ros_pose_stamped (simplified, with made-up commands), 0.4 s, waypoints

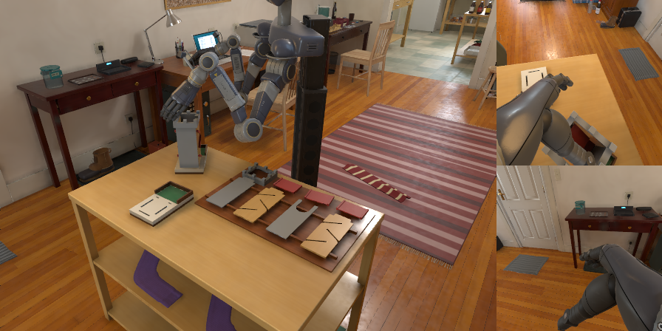R 438 -242 320, 58 36 -73, 64 -76 13, 96, tips 15 -12 123, 21 106 124, 4 106 125, -13 107 122, -28 104 102. L 520 270 301, 29 -55 -78, -64 -72 27, 96, tips 15 30 111, 21 -124 111, 4 -126 111, -13 -127 108, -29 -120 90. Base. Camera 400 1705 839, -10 -86 -50, -99 12 0
right_pose: {position: {x: 0.4379, y: -0.2420, z: 0.3204}, orientation: {x: -0.866, y: -0.343, z: -0.359, w: 0.065}}
right_gripper: {position: 0.0960}
right_thumb: {thumb_x: 0.0149, thumb_y: -0.0120, thumb_z: 0.1231}
right_index: {index_x: 0.0211, index_y: 0.1056, index_z: 0.1242}
right_middle: {middle_x: 0.0039, middle_y: 0.1063, middle_z: 0.1253}
right_ring: {ring_x: -0.0125, ring_y: 0.1067, ring_z: 0.1216}
right_little: {little_x: -0.0282, little_y: 0.1044, little_z: 0.1022}
left_pose: {position: {x: 0.5201, y: 0.2696, z: 0.3010}, orientation: {x: 0.896, y: -0.297, z: 0.235, w: 0.230}}
left_gripper: {position: 0.0960}
left_thumb: {thumb_x: 0.0150, thumb_y: 0.0302, thumb_z: 0.1114}
left_index: {index_x: 0.0210, index_y: -0.1243, index_z: 0.1112}
left_middle: {middle_x: 0.0039, middle_y: -0.1258, middle_z: 0.1114}
left_ring: {ring_x: -0.0126, ring_y: -0.1271, ring_z: 0.1082}
left_little: {little_x: -0.0293, little_y: -0.1197, little_z: 0.0897}
base: {forward: 0.0000, left: 0.0000, turn_left: 0.000}

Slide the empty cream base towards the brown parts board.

right_pose: {position: {x: 0.4385, y: -0.2423, z: 0.3213}, orientation: {x: -0.866, y: -0.343, z: -0.359, w: 0.065}}
left_pose: {position: {x: 0.5472, y: 0.3267, z: 0.2910}, orientation: {x: 0.944, y: -0.160, z: 0.226, w: 0.178}}
left_thumb: {thumb_x: 0.0151, thumb_y: 0.0325, thumb_z: 0.1098}
left_index: {index_x: 0.0210, index_y: -0.1260, index_z: 0.1105}
left_middle: {middle_x: 0.0038, middle_y: -0.1265, middle_z: 0.1119}
left_ring: {ring_x: -0.0127, ring_y: -0.1275, ring_z: 0.1080}
left_little: {little_x: -0.0299, little_y: -0.1226, little_z: 0.0860}
base: {forward: -0.0003, left: 0.0001, turn_left: 0.000}
